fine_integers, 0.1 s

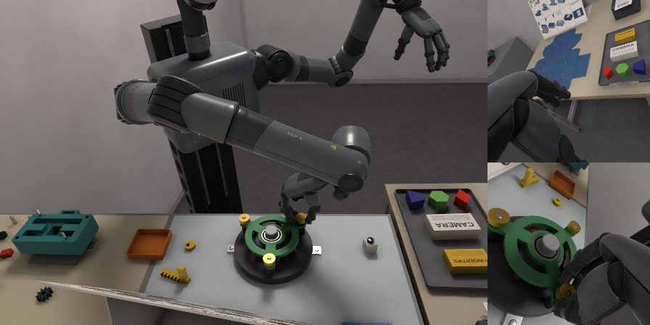R 488 -3 78, 2 2 -100, -79 -61 -3, 18, tips 19 29 123, 25 63 124, 6 63 124, -13 42 57. L 372 503 281, 0 0 -100, -100 0 0, 96, tips 17 13 122, 29 -106 123, 6 -107 125, -18 -107 121. Base. Camera 941 -355 663, -73 36 -58, 52 85 -12
48831,-268,7787,-27938,13699,-105,1788,1937,2860,12328,2497,6280,12357,560,6316,12363,-1345,4174,5699,37238,50285,28101,22203,-22212,-43,9600,1686,1263,12196,2906,-10597,12349,560,-10690,12459,-1799,-10702,12099,0,0,0

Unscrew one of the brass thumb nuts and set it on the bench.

48182,285,7770,-30487,6824,-167,244,1939,5140,11532,2396,5567,12146,560,5399,12044,-1337,4203,5665,37092,50392,28100,22207,-22218,5,9600,1686,1263,12196,2906,-10597,12349,560,-10690,12459,-1799,-10702,12099,-11,1,0
